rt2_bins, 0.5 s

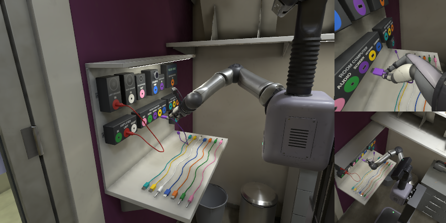R 543 -161 217, 81 12 -57, -2 -97 -24, 0, tips 12 31 105, 14 44 106, 6 38 53, -8 36 47. Base. Camera 143 675 534, 42 -86 -30, -90 -43 -4

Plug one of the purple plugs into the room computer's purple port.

0 129 128 128 128 128 127 255 128 126 129 127 130 129 128 128 129 128 128 128 128 128 128
